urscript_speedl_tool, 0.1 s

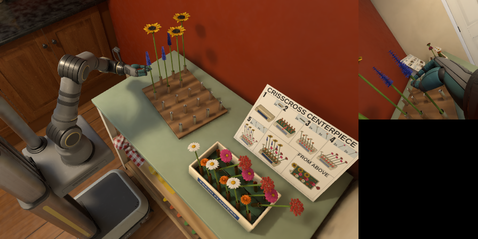R -148 798 869, 92 13 36, 38 -13 -92, 0, tips 12 31 104, 14 46 105, 5 36 59. Base. Camera 1017, -1 81 58, 100 1 0

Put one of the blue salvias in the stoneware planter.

speedl(in_tool([0.021, 0.002, -0.004, 0.00, 0.00, 0.00]), a=5)
rq_move(254)
set_thumb([0.000, 0.000, 0.000])
set_index([0.000, 0.000, 0.000])
set_middle([0.000, 0.001, -0.011])
set_base([0.000, 0.000, 0.00])
